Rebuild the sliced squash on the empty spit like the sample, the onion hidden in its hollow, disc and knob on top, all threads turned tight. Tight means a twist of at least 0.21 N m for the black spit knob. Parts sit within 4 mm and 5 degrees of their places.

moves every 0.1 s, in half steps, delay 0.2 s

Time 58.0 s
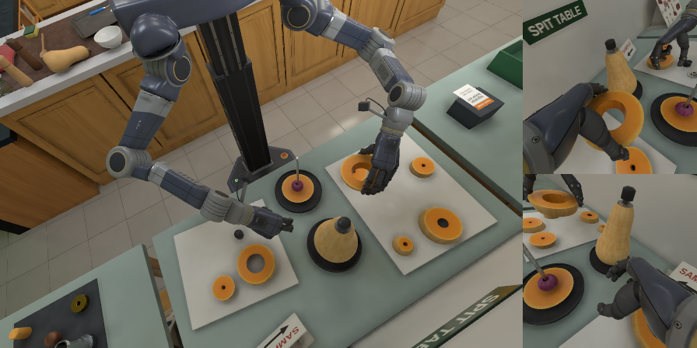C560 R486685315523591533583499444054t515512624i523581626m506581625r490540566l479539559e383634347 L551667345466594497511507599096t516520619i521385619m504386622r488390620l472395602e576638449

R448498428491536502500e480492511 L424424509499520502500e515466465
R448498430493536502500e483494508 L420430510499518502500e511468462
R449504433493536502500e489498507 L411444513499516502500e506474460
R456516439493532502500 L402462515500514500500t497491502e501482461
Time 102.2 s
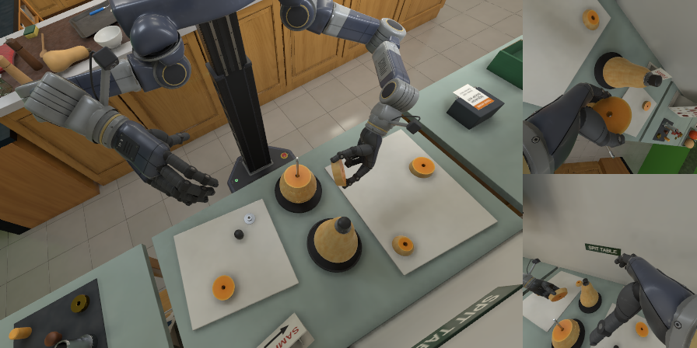C560 R459585314562575521550482415096t515469612i521623613m504624614r487625610l471618591e355585366 L533651337409517462469412535079t515498625i523401627m506405625r490458556l478458551e580630444

R562482510503506468500 L474460474501500538500e484520470
R564530509504508466500 L473462473501500538500e484520470
R560568509502508465500 L472462475501500538500
R557588513501506467500 L472460475499498537500
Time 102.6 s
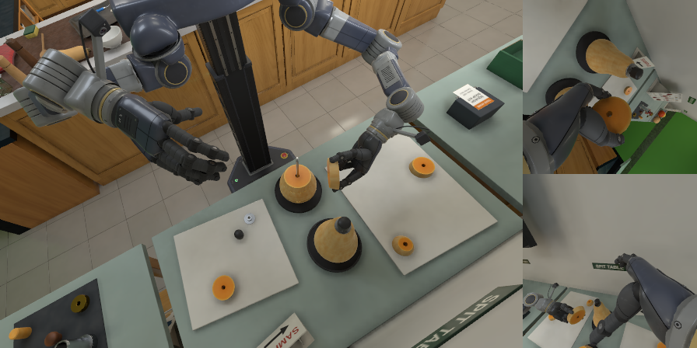C560 R471572315577561520543474413096t515469612i521623613m504624614r487625610l471618591e358585360 L527641331408491462495406535079t515497625i523401626m506405625r490457556l478458551e577635438

R551590511502506471500 L474462476500498535500
R538570511502504480500e508470494 L480472482500500527500
R527548514502500486500e509518484 L487480488501500519500
R522536511502502488500e517598472 L490482493499500516500e493504494
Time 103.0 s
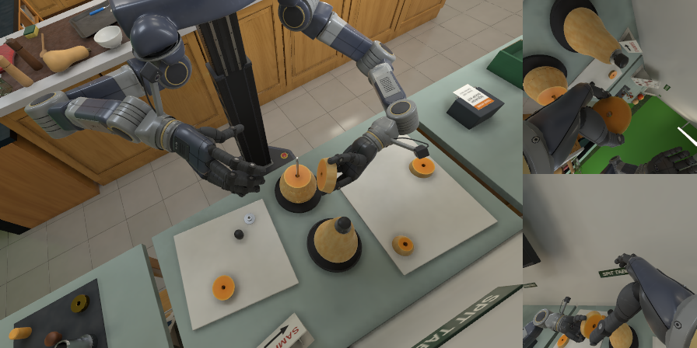C560 R484588316590540516531467411096t515469612i521623613m504624614r487625610l471618591e358592358 L521632325414465462522409534079t515497625i523401626m506405625r490457556l478458551e572640432

R520536504501504490500e526630476 L490482493500500515500e491508489
R523538501501504490500e534626485 L486482490502500515500e488510486
R534552504500504487500e552642495 L481476486501500523500e482512482
R546564505500504485500e567652507 L480470482500498529500
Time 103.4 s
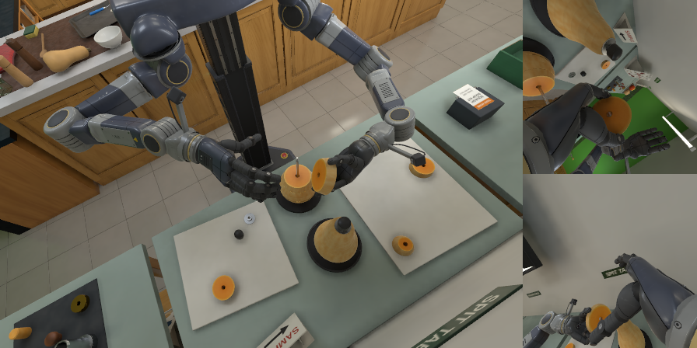C560 R490597318594531516526465410096t515469612i521623613m504624614r487625610l471618591e361607355 L519627322420454462534412534079t515497625i523401626m506405625r490457556l478458551e570641429

R544554505502502488500e563616512 L482474484499498525500
R534534506e545568509 L486480490499500516500
R517516505e524530503 L492488498500500508500
R503504503500502500500e509508498
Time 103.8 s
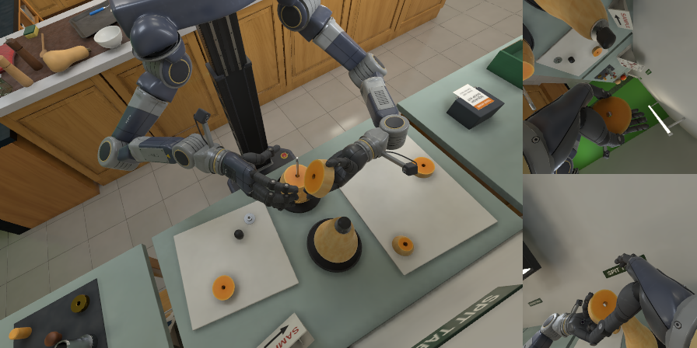C560 R499609318597521514521464409096t515469612i521623613m504624614r487625610l471618591e374636355 L515622318430441461549420533079t515497625i523401626m506405625r490457556l478458551e566644425

R498498501
L499498502500500500500
hold
Rt500502502i501498502m500499501r500498501
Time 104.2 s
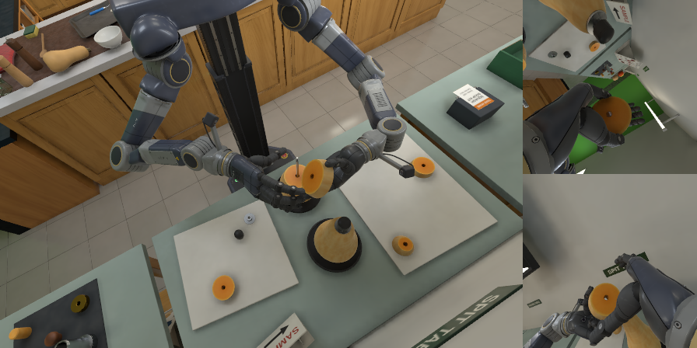C560 R501611318597521513520464409096t515469612i521623613m504624614r487625610l471618591e377640356 L514620317432438461552422533079t515497625i523401626m506405625r490457556l478458551e565645424

Rt500507505i501493506m501495504r500480506l500495505
Rt501512508i502487509m502489508r500436497l502465515
Rt498516509i502486509m502487509r502424471l506430499
Rt500512506i501489506m502487508r503444454l507431466
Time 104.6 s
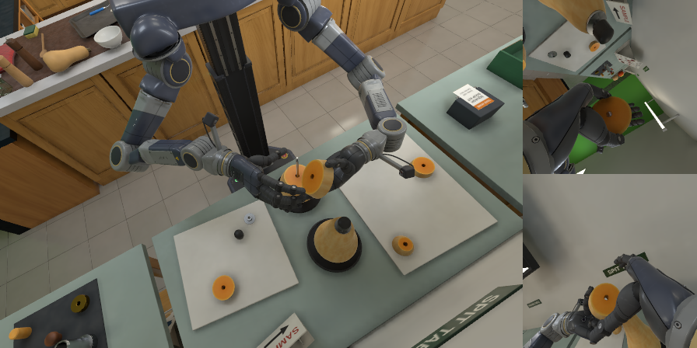C560 R501611318597521513520464409096t515472614i522621615m504623615r487619612l471617593e377640356 L514620317432438461552422533079t515497625i523401626m506405625r490457556l478458551e565645424

Rm501492504r502479465l505461456
Rr501496482l501492470
Rl500500490
R503500503r500500496l500500496
